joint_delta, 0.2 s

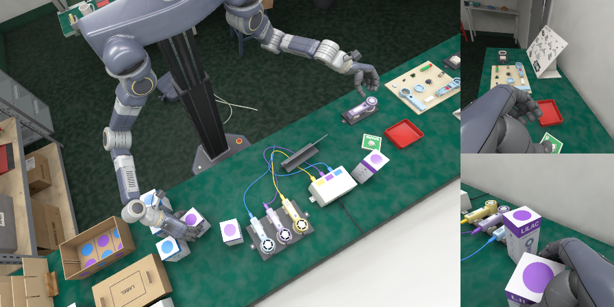R joints 91 41 -83 76 85 -63 -28, 444 -337 147, -7 50 -86, 99 15 0, 62, tips 15 8 124, 21 85 125, 4 85 125, -12 85 122, -28 105 102. L joints 99 38 -81 108 7 -65 98, 475 499 307, 71 -6 -71, -8 -100 0, 37, tips 15 -20 124, 21 -73 125, 4 -73 125, -13 -73 122, -28 -76 109. Torso joints 745. Base. Camera 739 -220 1111, -42 16 -90, 56 82 -12

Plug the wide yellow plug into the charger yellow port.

R514501480541487506536485t500508500i500496500m500499500r500499500l500500500 L501500500500500501499501t500501500i500500500m500500500l500500500
